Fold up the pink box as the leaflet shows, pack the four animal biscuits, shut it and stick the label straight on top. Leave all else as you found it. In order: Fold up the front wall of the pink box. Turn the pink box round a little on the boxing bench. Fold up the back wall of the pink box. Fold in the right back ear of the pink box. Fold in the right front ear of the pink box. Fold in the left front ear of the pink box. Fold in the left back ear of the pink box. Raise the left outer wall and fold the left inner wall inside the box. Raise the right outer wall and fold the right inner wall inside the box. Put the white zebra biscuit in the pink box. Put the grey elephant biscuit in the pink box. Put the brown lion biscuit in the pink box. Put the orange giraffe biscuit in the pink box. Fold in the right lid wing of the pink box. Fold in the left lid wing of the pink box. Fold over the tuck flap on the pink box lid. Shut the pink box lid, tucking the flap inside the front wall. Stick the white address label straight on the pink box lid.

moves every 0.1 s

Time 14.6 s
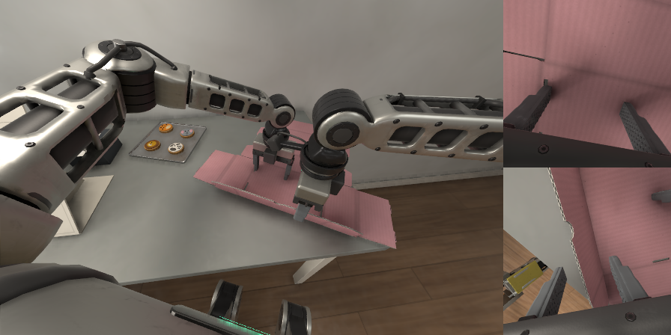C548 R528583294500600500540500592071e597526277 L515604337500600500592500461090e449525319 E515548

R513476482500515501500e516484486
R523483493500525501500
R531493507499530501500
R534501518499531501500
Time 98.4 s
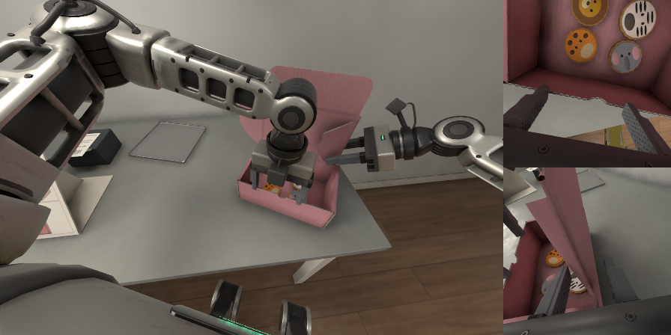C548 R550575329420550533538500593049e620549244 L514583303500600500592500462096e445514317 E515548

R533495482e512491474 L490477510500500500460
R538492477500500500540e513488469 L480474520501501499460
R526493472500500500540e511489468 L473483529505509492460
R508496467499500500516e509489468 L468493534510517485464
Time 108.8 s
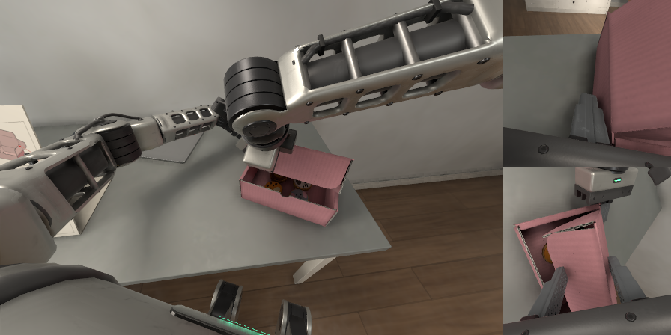C548 R512566319520583552530444577055e570501284 L521595347580550468463500407000e429553312 E515548

R498525495493500503500
R499523496495500502500
R500520497496500501500
R500518498497501501500
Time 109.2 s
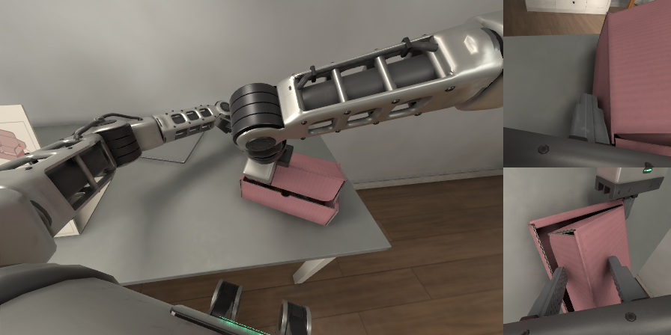C548 R511575317518587546531451581055e570507286 L521595348580550468463500407000e429553312 E515548

R499516498497501501500
R499514497497500501505
R497509491493500503500
R494505486489500505500
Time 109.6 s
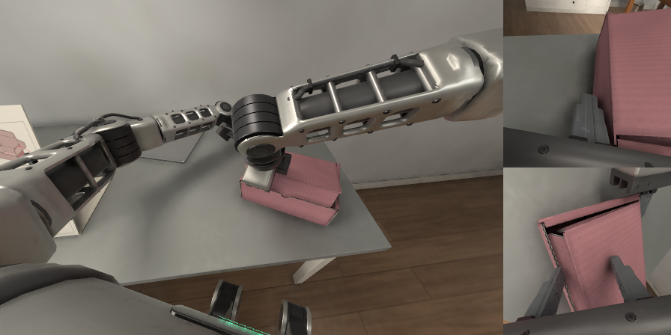C548 R510579314515591539533458585060e571510286 L521595347580550468463500407000e429553312 E515548

R494507487486500506500
R496512492485500506500 L500500500
R499515496486500505500
R499513497488500505500 L499499501
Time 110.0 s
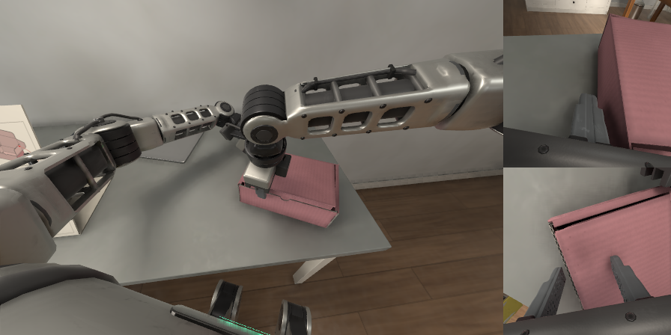C548 R508584310508598520535479591060e574516287 L521595347580550468463500407000e429553312 E515548

R500509499e503506500 L497490507
R500506500 L494480513
R500503500 L490475514
R500500500 L485476512500500501500
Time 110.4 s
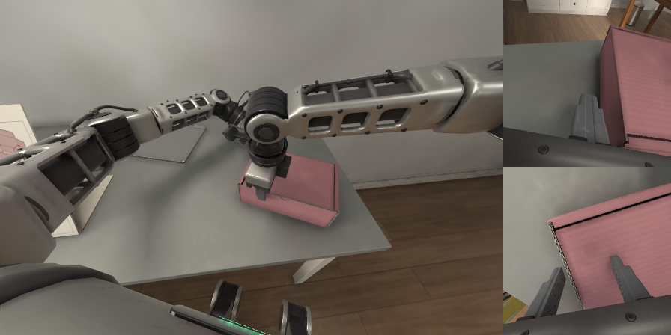C548 R508585310506598517536482592060e574517287 L517586352580550468463500407000e429550313 E515548

R501491500 L482477510502500504500
R504481500 L481478508504500510500
R513473501 L480479505508500520500
R524470501 L478480503512500529500e495454505
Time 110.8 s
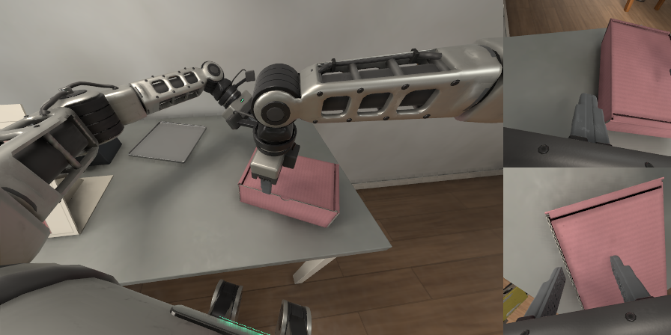C548 R511578310506598517536482592060e577514285 L510578355571564472463500407000e425540314 E515548

R533474501499500500500e515491491 L477481498513500534500e499451503
R540480502e533491482 L475484495513500534500e503455501
R543484502e536492478 L474487492514500534500
R540486502 L475489490513500532500
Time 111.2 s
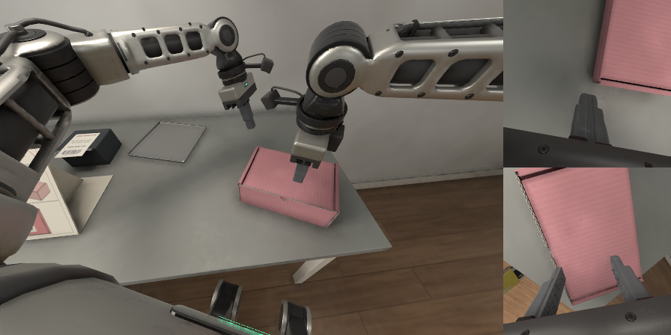C548 R529568311506599516536483592060e591510278 L498570352525597491463500407000e426521315 E515548

R524491501 L485492493508500520500
R508498500 L495498498503500508500
hold
hold
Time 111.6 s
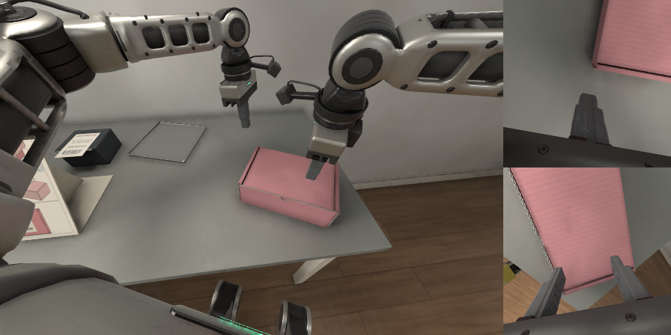C548 R533567311506599516535483592060e596509275 L495569351512599496464500407000e428516315 E515548

hold
hold
L500501500
L500501499
hold
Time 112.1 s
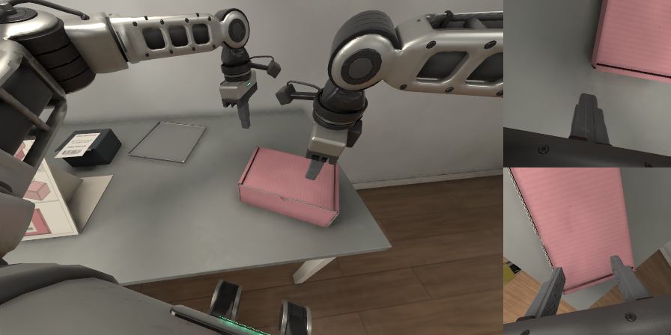C548 R533567311507599516536483592060e596509275 L495569351512599495463500407000e428516315 E515548

hold
hold
R505498511508499498466 L500499493
R510497524517498496500 L499498484500499502500
R516496536526496493500 L497497474501499503500
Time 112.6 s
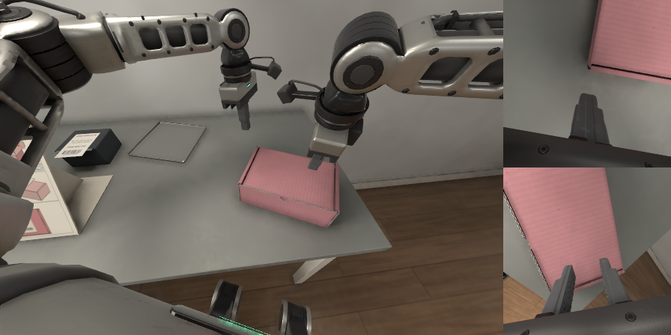C548 R535566316509596527534471590026e597509274 L495569348511599496464500407000e426515314 E515548

R521494546532495491500 L496497467502498504500
R522493550535495490500e509501494 L496496464502498504500e489490494
R523493551537495491500e508507496 L496495463501498505500e492489495
R523493552537494491500 L496496463501499505500e495490496
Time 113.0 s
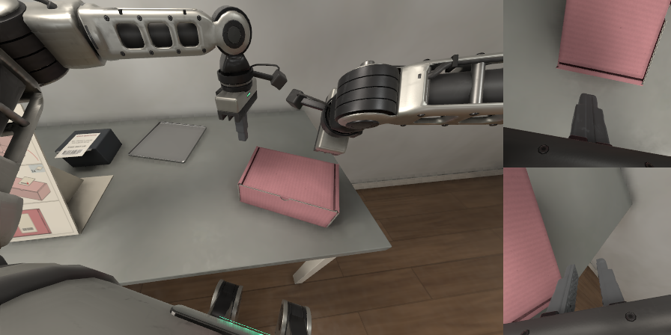C548 R544564337517569571521427566026e600510272 L494567333505600499467501406000e422512312 E515548

R523493552537494490500 L496497465501499504500e496491496
R522493551537495490500 L496497472501499503500
R521494549536495491500 L497498480500499503500
R518496540529495492500 L499499489
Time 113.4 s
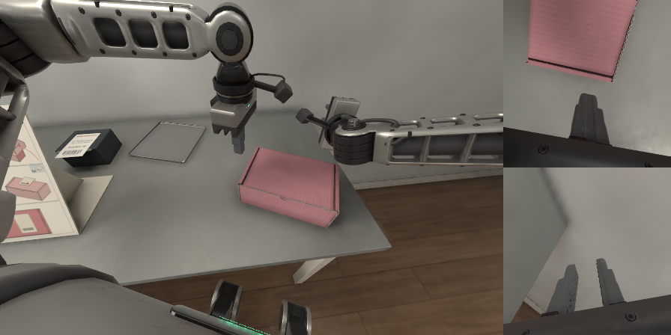C548 R554560359516520597506402520026e602521273 L492566321500600501468501405000e421509311 E515548

R513497528521496494500e496518505
R506498515512498497500e496509504
R502500505
hold
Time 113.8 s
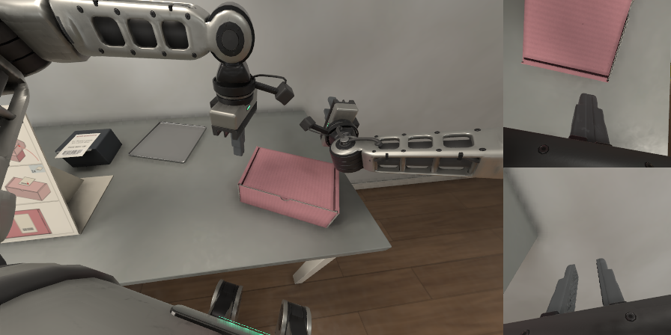C548 R557560367513500599500400500026e601527274 L492566320500600500468500405000e421509311 E515548

R501500500
hold
hold
L500499500
hold
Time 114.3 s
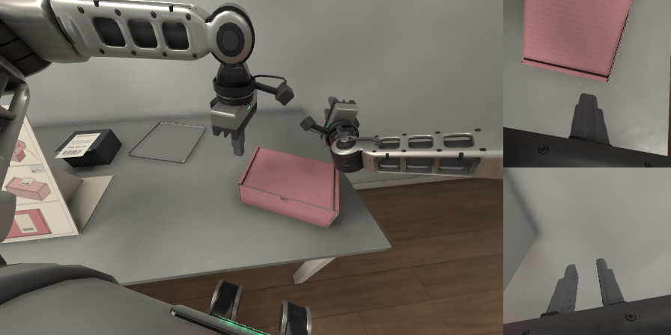C548 R557560367513500599500400500026e601527274 L492566320499600500468500405000e421509311 E515548

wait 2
B500500502
B500500508
B499500518
B499500527
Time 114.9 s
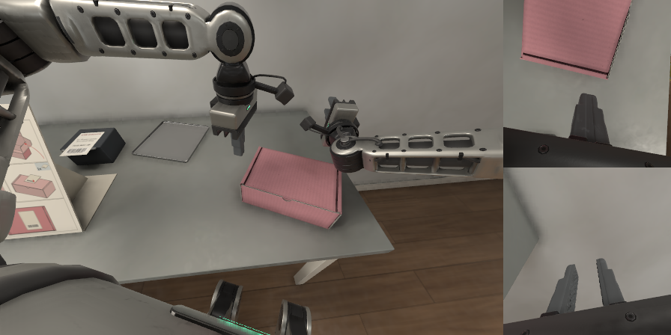C548 R557560367513500599500400500026e601527274 L492566320499600500468500405000e420509311 E515548

R499500500 L499500500 B498500536
R499500500 B498500544
R498500500 B498500552
B498500559
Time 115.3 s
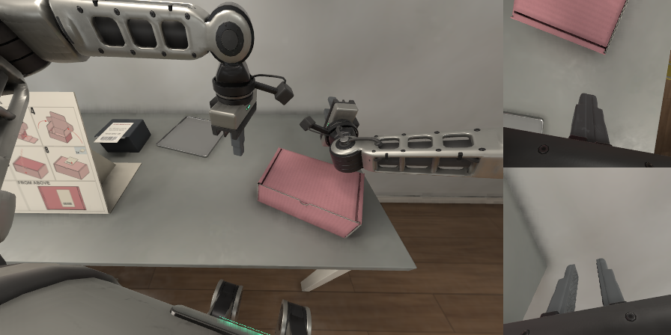C548 R557560367513500599500400500026e601527274 L492566320499600500468500405000e420509311 E515548

B497500566
L499500500 B497500571
B497500575
B497499578
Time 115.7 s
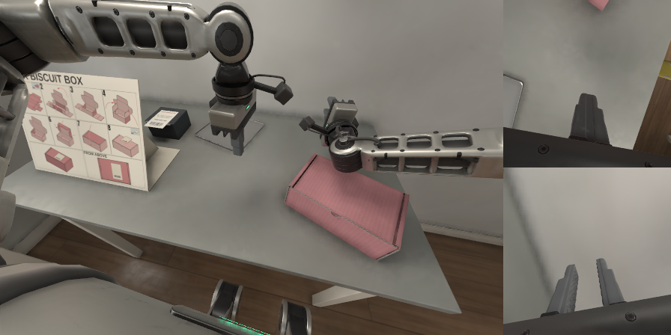C548 R557560367513500599500400500026e601527274 L492566320500600500468500405000e420509310 E515548

R499500500 B497499581
B497500582
B496500582
B496500581
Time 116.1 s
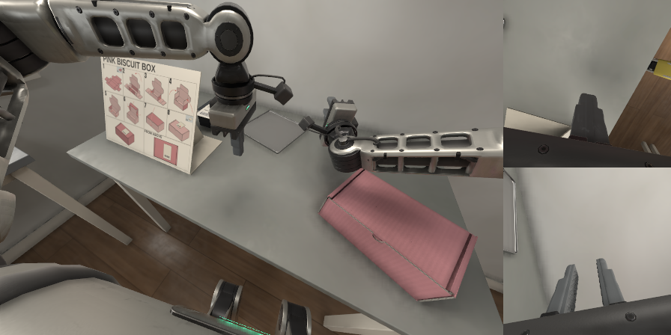C548 R556560367513500599500400500026e601527274 L492566320500600500468500405000e420509310 E515548

B497500579
B497500576
B497500572
B497500566
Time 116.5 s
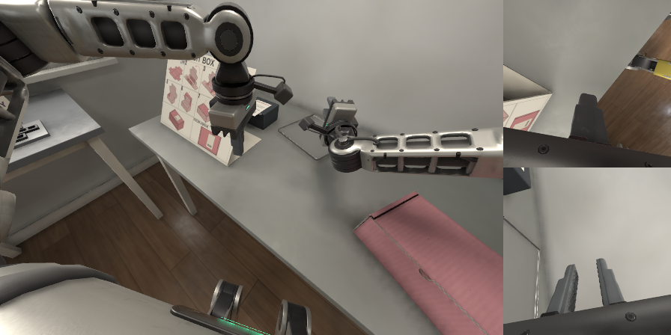C548 R556560367514500599500400500026e601527274 L492566320500600500468500405000e420509310 E515548

R501500500 B498500560
B498499553
B498499546
R501500499 B498500538
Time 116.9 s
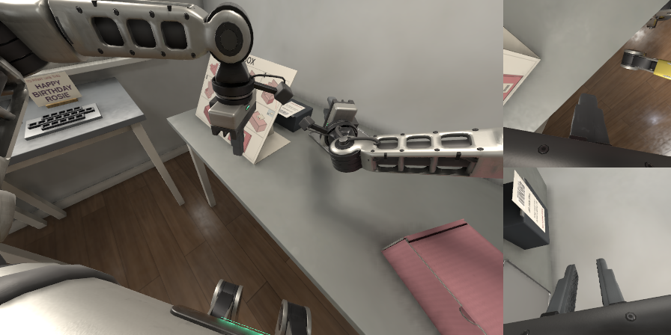C548 R557560367514500599500400500026e600527276 L492566320500600500468500405000e419509309 E515548

L501500500 B499500529
R501500500 B500500520
B500500511
R501500500 L501500500
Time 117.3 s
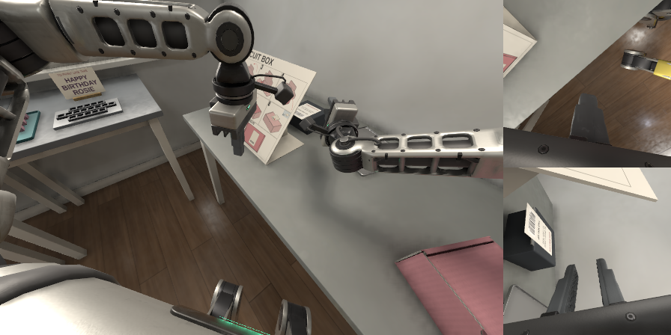C548 R557560367513500599500400500026e601527274 L492566320500600500468500405000e420509311 E515548

hold
R501500499
hold
hold
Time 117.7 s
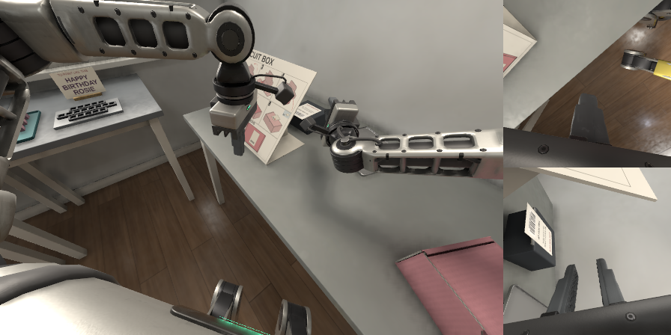C548 R557560367513500599500400500026e601527274 L492566320499600500468500405000e421509311 E515548

hold
R499508503
R498517506
R497528509
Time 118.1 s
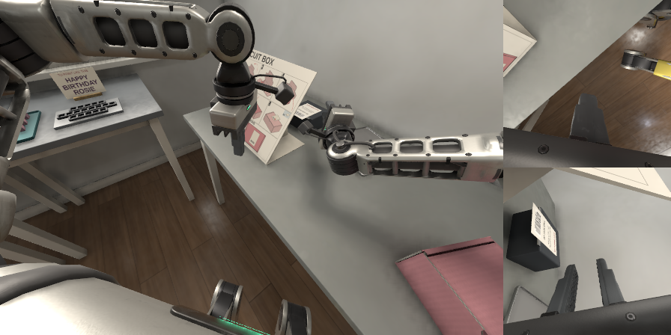C548 R557565368513500599500400500026e600529275 L492566320499600500468500405000e421509311 E515548

R496534512
R495537514e480524512
R493535516e478521512
R490530521e475521512
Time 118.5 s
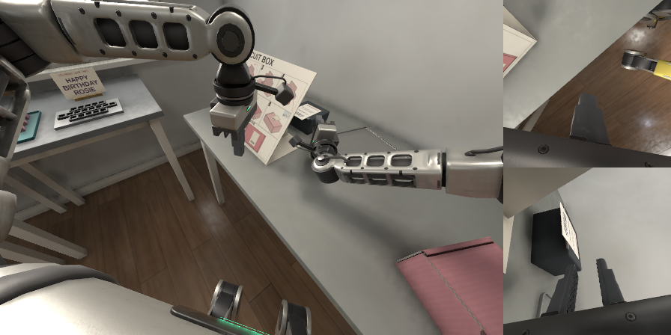C548 R554580375513500599500400500026e593539279 L492566320499600500468500405000e421508311 E515548

R488525525500501500500e471521512
R488515524e472515510
R490507518
R495502510
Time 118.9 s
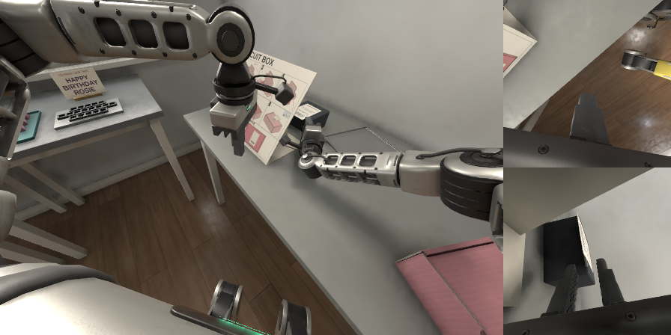C548 R549586384514500599500400500026e581546284 L492566320499600500468500405000e421509311 E515548

R498501503
hold
hold
hold
hold
